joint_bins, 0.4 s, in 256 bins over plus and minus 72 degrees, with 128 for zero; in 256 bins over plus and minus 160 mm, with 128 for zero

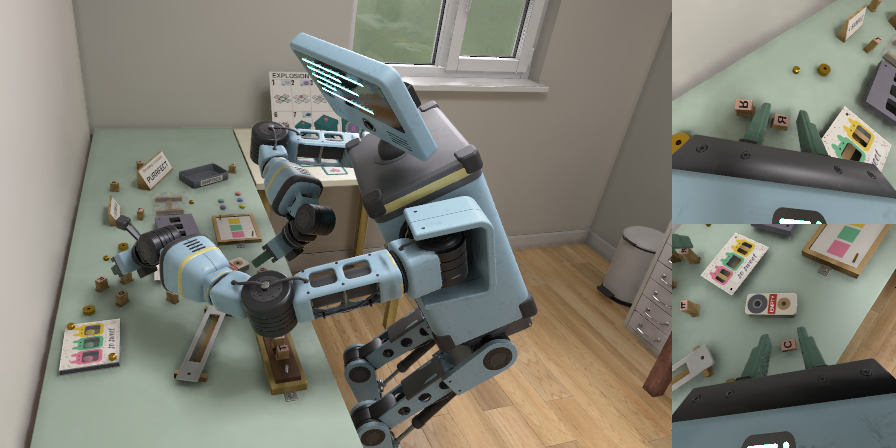R joints 126 4 -102 121 -114 114 148, 414 -40 66, 56 -36 -75, -54 -84 0, 38. L joints 105 13 -76 61 -110 42 2, 740 -16 47, 54 -54 -65, -71 -71 1, 38. Torso joints 341. Base. Camera 410 1089 803, -13 -86 -48, -99 10 10

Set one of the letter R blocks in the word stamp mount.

128 128 128 128 128 128 128 87 126 128 128 127 128 126 126 36 128 128 128 128
